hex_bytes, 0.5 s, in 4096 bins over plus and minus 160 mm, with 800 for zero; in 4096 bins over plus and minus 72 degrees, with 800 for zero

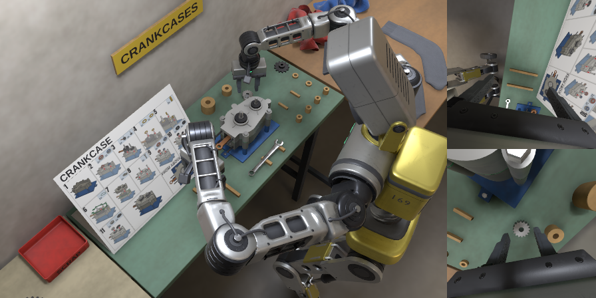R 80 1236 1091, 0 100 0, -99 0 -12, 50. L -58 1089 635, 0 100 0, -75 0 66, 110. Base. Camera 1282, 0 83 56, 100 0 0

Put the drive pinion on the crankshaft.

80B7F58F58008008008C9800800800800800800000800800800
